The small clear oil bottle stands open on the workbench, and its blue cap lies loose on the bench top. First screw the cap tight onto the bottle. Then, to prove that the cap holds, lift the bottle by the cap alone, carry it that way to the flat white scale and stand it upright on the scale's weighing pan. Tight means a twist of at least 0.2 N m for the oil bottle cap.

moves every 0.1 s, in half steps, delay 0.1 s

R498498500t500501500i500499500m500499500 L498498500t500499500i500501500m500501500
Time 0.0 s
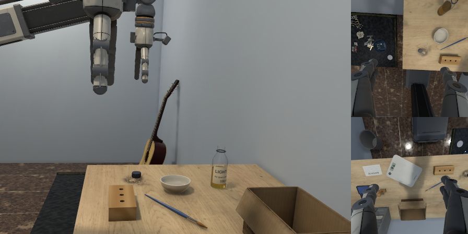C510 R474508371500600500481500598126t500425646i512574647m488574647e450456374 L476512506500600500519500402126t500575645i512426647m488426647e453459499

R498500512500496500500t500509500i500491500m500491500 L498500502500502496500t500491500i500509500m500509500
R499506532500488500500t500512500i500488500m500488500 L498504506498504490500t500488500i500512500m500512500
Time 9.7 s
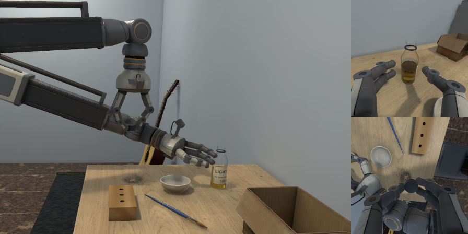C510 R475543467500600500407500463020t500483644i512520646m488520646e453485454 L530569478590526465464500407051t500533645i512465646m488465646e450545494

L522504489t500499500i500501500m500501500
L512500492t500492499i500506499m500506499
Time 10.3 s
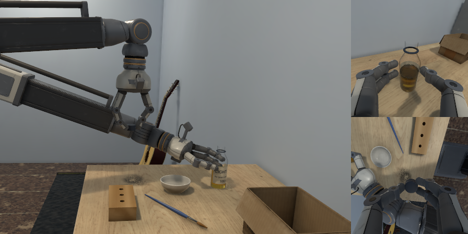C510 R475543467500600500407500463020t500483644i512520646m488520646e453485454 L535570476590526465464500407041t500529644i512470646m488470646e456546492

Lt500502501i500499501m500504501
hold
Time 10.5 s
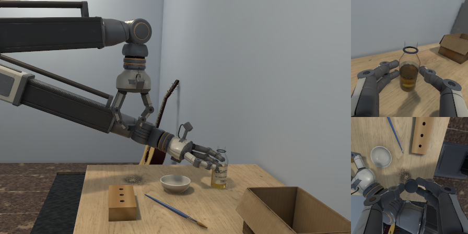C510 R475543467500600500407500463020t500483644i512521646m488521646e453485454 L535570476590526465464500407040t500528645i512471647m488472646e456546492

Lt500502500m500505500
Lt500492498i500507498m500505498
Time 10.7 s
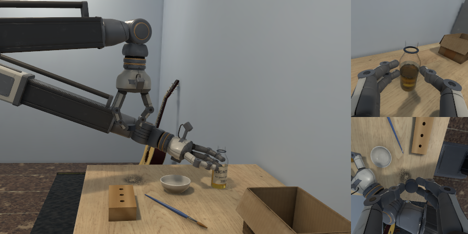C510 R475543467500600500407500463020t500483644i512521646m488521646e453485454 L535570477590526465464500407041t500530645i512470647m488473647e456546492

Lt500483495i500513497m500511497
Lt500476492i500518495m500515495
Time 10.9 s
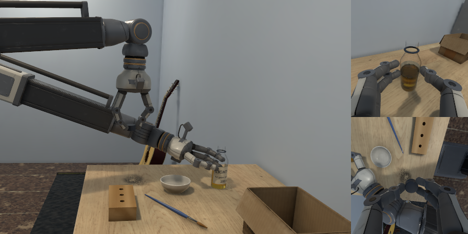C510 R475543467500600500407500463020t500483644i512521646m488521646e453485454 L535570476590526465464500407038t500528645i512472646m488474646e456546492

Lt500479493i500515496m500516495
Lt500479493i500516496m500517495
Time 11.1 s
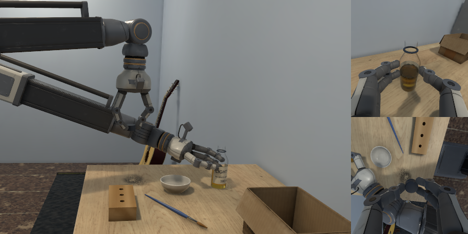C510 R475543467500600500407500463020t500483644i512521646m488521646e453485454 L535570476590526465464500407035t500526645i512473646m488475646e456546492

hold
Lt500480493
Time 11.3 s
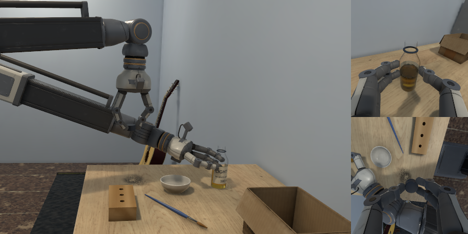C510 R475543467500600500407500463020t500483644i512521646m488521646e453485454 L535570476590526465464500407034t500526645i512473646m488475646e456546492

hold
hold
L496488502
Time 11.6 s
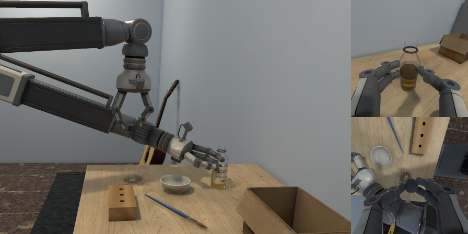C510 R475543467500600500407500463020t500483644i512521646m488521646e453485454 L535570476590526465464500407034t500526645i512473646m488475646e456546492

L490478508
L475472519500502500500
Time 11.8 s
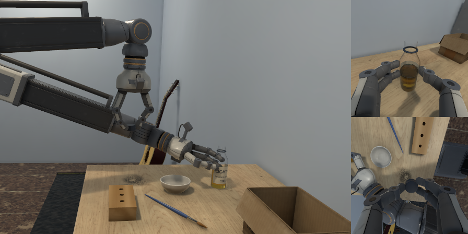C510 R475543467500600500407500463020t500483644i512521646m488521646e453485454 L535570477590526465464500407034t500526645i512473646m488475646e456546492

L459474528502504498500
Rt500504499i500496499m500495499 L441476538500508498500
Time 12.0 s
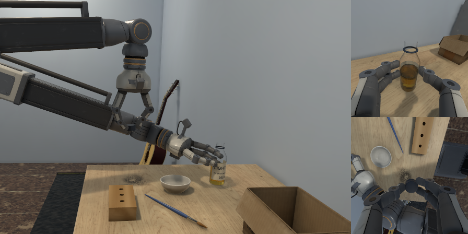C510 R475543467500600500407500463020t500483644i512521646m488521646e453485454 L533567478590526465464500407034t500526645i512473646m488475646e454544494

L428480541500512500500
L418484539500516500500
